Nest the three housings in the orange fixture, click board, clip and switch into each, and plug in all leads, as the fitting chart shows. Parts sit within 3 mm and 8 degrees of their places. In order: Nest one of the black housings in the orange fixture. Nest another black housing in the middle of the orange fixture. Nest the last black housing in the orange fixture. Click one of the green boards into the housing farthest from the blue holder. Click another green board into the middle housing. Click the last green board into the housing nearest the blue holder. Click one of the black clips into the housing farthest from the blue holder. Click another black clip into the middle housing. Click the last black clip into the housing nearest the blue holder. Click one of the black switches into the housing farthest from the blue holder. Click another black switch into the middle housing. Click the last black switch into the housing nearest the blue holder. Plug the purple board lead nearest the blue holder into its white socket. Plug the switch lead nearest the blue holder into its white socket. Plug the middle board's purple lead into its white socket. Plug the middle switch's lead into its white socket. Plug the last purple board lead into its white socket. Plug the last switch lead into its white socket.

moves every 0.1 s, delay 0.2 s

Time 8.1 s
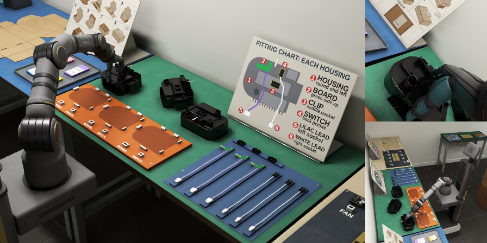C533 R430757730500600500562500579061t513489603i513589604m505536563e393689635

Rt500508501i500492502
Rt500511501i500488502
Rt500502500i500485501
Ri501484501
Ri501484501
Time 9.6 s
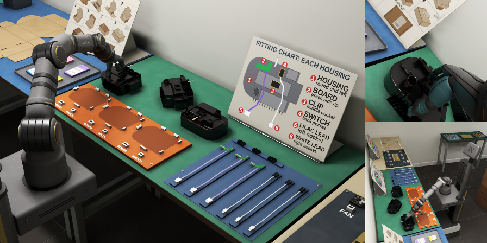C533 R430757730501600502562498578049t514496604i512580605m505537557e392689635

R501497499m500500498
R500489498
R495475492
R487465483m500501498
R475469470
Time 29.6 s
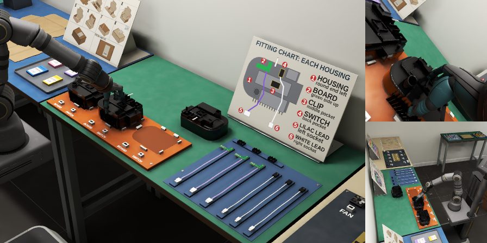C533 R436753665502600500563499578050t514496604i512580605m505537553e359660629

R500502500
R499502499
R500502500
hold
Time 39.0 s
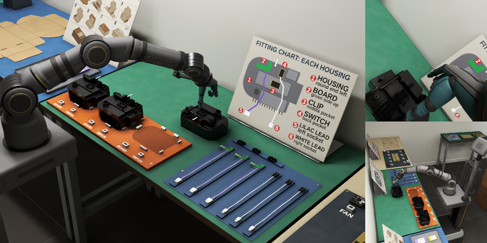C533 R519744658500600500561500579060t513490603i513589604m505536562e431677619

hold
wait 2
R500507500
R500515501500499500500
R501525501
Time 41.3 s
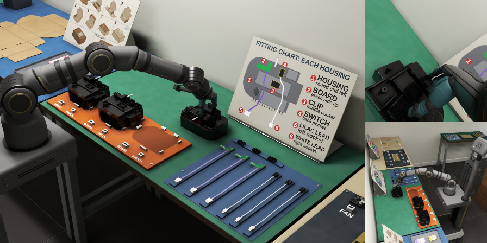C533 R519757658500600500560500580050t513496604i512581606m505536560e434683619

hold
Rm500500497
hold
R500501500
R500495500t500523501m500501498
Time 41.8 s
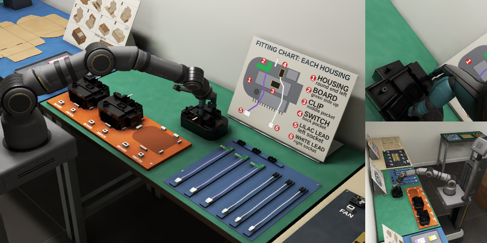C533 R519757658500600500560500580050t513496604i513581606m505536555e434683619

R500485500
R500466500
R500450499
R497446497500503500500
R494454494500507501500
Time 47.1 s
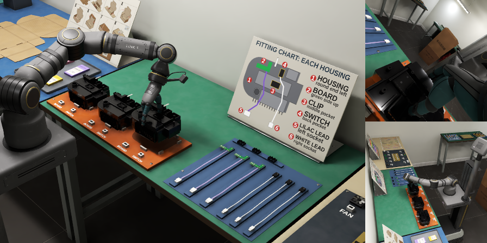C533 R470745630500600500439500421050t513497604i513582606m505538553e406688654

hold
hold
R500502500
R500505500500501499500
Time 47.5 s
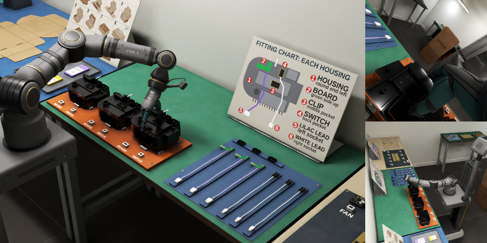C533 R469749630500600500438500421050t513497604i513582606m505538553e406689655

R499507500
R500506500
R500504500
R500503499
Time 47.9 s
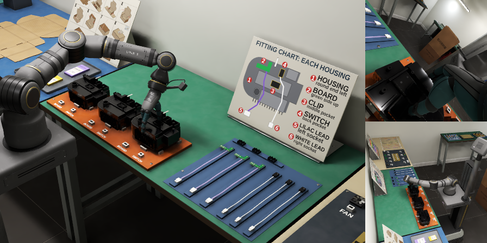C533 R469750630500600500438500421050t513497604i513582606m505538553e406690655

R499502499
R499502499
R500501500
R502501501
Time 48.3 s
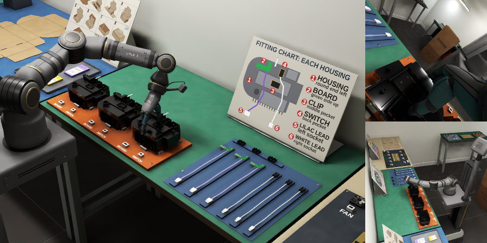C533 R469752630501600500438500422050t513497604i513582606m505538553e406690655

R501501500
R500501499
R499502499
R500502500
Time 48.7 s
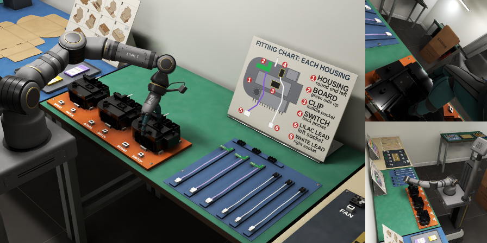C533 R469753630501600500438500422050t513497604i513582606m505538553e406691655

hold
hold
hold
Rt501511501i500490501
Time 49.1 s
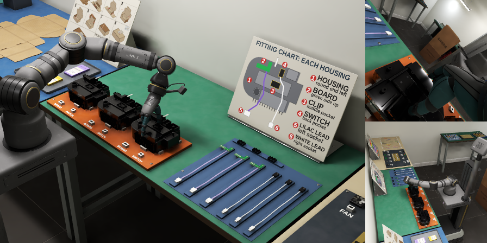C533 R469754630501600500438501422051t513497604i513582605m505538553e406691655

Rt499500500i500499500
Rt500499500i500501500
Rt500499500i500501500
Rt500499500i500501500
Rt500498500i500502500
Rt500493499i500504499m500499503
Rt500494499m500498506
Rt500497499m500498506
Rm500500505
Rt500501500m500500504
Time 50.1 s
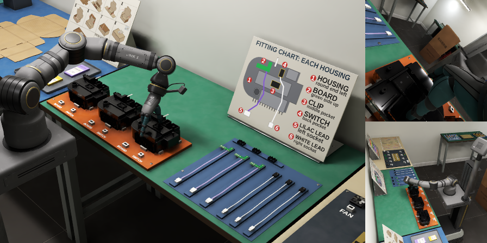C533 R469754630501600500438501422061t513489603i513588604m505537556e406691655

hold
hold
hold
hold
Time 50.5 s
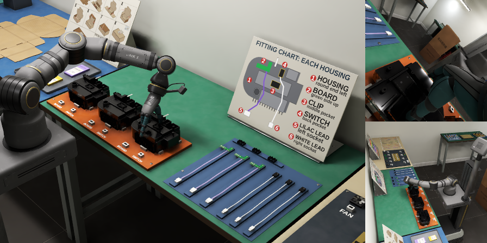C533 R469754630501600500438501422060t513490603i513588604m505536562e406691655

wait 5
R500496500
R500491499
R500479499t500511501i500495501
R500464499t500517501i500489501e497488499
R500457500t500516501i500488501
R500462500t500514500i500488500
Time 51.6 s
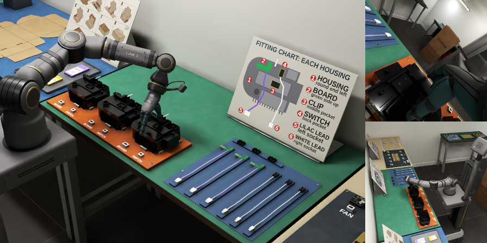C533 R469751630501600500438501422057t513492603i513587604m505536562e406690655

R500475500t500511500i500488500
Rt500505500i500488500
R501496500t500503500i500495500
Rt500502500i500496500
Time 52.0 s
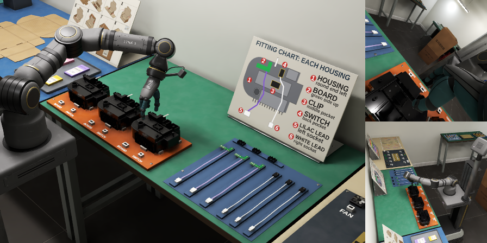C533 R469737630501600500438501422030t513511604i513571605m505536562e405685654

Rt500502500
Rt500503500i500494499
Rt500501500i500499500
B499499500
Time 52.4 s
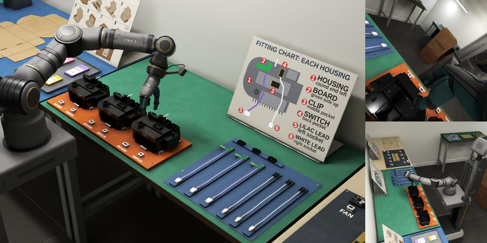C533 R469736630501600500438501422023t513514604i513564605m505536562e405684654

B495492500
B488479500
B480465500
B474456500
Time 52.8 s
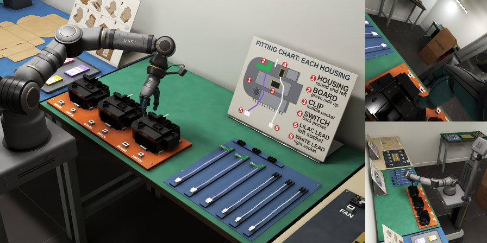C533 R469736629501600500438500422021t513515604i513563605m505536562e405684653

B472453500
B475457500
B480466500
B488480500
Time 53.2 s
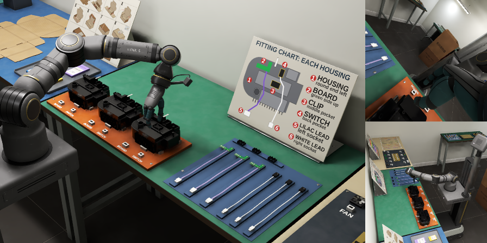C533 R474736610501600500438501422021t513515604i513563605m505536562e410684635

hold
R499500503499500500500
hold
hold
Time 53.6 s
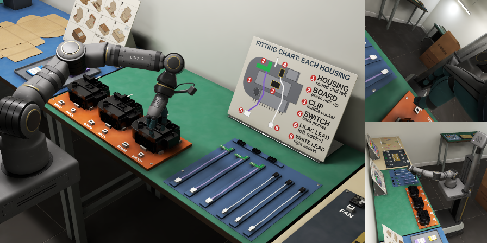C533 R477736599501600500438501422021t513515604i513563605m505536562e412684624

hold
R503500501500496500500
R507500502500492500500
R513500503500486500500
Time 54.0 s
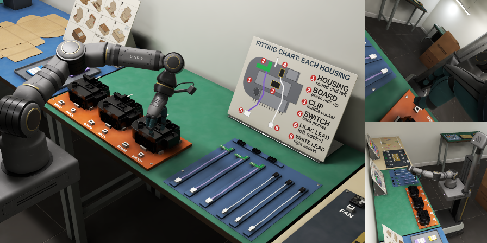C533 R476736600501600500438500422021t513515604i513563605m505536562e412684624

R516500504500482500500
R519501505500478500500
R520501505500477500500
R520501505500476500500
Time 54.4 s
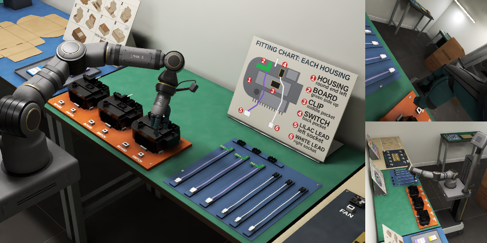C533 R480737601501600500450500413021t513515604i513563605m505536562e412685624

R520501505500477500500
R520500506500477499500
R520500506500477499500
R520500505500477499500
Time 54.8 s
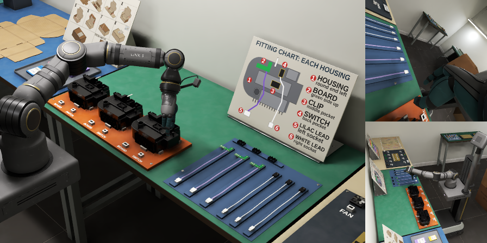C533 R487737603500600500477500403021t513515604i513563605m505536562e412685624

R520501505500477500500
R520501505500477500500e498501501
R520501506500477500500
R519500506500477500500
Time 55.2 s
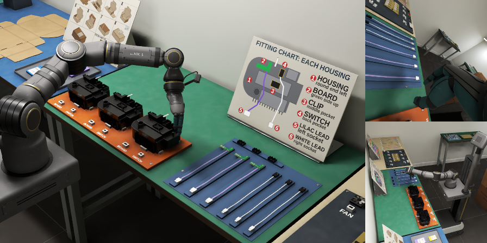C533 R494737605501600500505500400021t513515604i513563605m505536562e412684624

R519500506500476500500
R520500505500476499500
R520501505501477499500
R520501505501477499500
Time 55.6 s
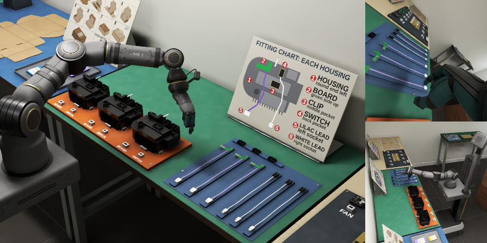C533 R501738607500600500534500406021t513515604i513563605m505536562e412684624

R520501505500477500500
R520500505500477500500
R520500505500477500500
R520500505501477499500
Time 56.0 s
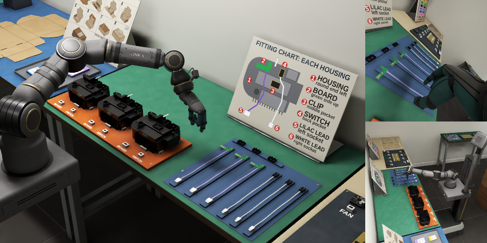C533 R508738609500600500560500420021t513515604i513563605m505536562e413681623

R520501505500477499500
R519502505500477499500
R518503505500477500500
R518504504501477500500
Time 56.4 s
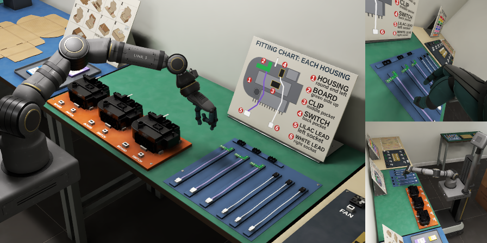C533 R515738611500600500578500437021t513515604i513563605m505536562e415678620

R517505504501477500500
R516506504500477500500
R515508504500477500500
R515510504500477500500e517497481
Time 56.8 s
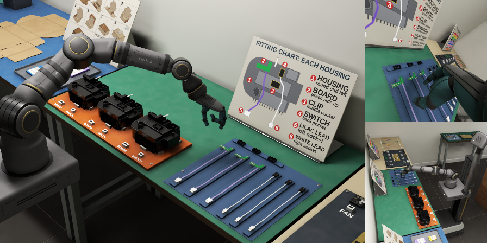C533 R522740613500600500594500466021t513515604i513563605m505536562e420675614

R514511504501477500500e518498479
R512513503501477500500e518499477
R511514503501476500500
R511515502500476500500
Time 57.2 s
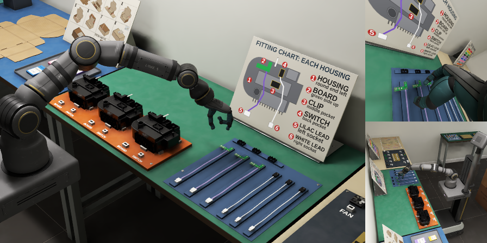C533 R527743615500600500600500494021t513515604i513563605m505536562e426674608

R511516503500477500500
R510517503500477500500
R509517503501477500500
R509517502501477499500
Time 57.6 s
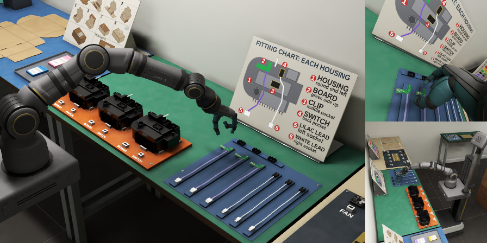C533 R531749616500600499597501523021t513515604i513563605m505536562e433675598

R509517501501478499500
R507515501501481500500
R505511501500486500500
R503506501500492500500
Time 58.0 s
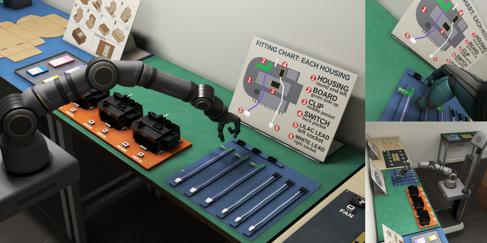C533 R535755617500600500587500549021t513515604i513563605m505536562e440682590

R501502501
hold
hold
hold
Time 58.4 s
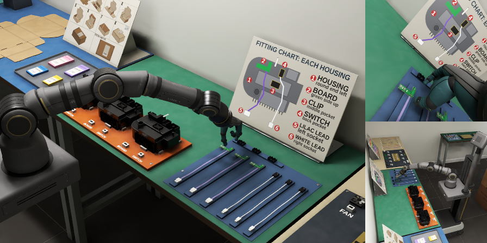C533 R536758617500600500580500560021t513515604i513563605m505536562e443688587

R499505502
R498511504
R497516505
R497517504500501500500
R498515502
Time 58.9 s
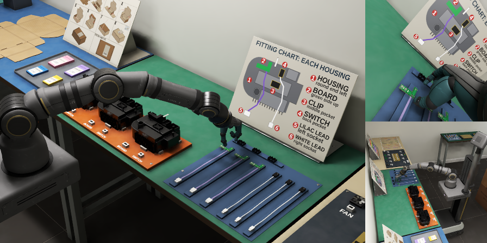C533 R536760618500600500580500560021t513515604i513563605m505536562e443689587

R499512501
R500507501
hold
hold
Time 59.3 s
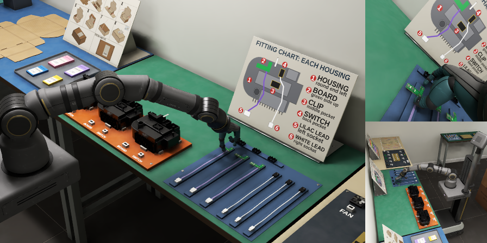C533 R535765619500600500580500559021t513515604i513563605m505536562e443691587

hold
Rt500502500i500497500
Rt500504500i500495500
Ri500495500
Rt500505500i500495500
